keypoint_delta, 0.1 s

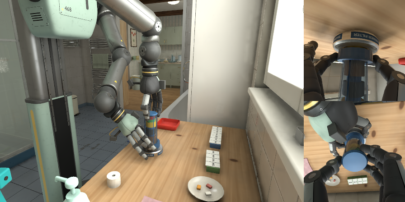R -6 227 666, 0 100 0, 37 0 93, 45, tips 0 -31 144, 23 20 146, 0 31 147, -23 22 146. L -12 344 664, 71 70 1, -2 0 100, 65, tips 0 44 145, 23 -78 145, 0 -39 147, -23 -78 145. Base. Camera 385, 0 25 97, 100 0 0

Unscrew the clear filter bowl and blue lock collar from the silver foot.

R499508499504499514493500486t500531488i500485495m500478495r500483495 L500498497497502492501502518t500500499i500499500m500499500r500499500 B500500500
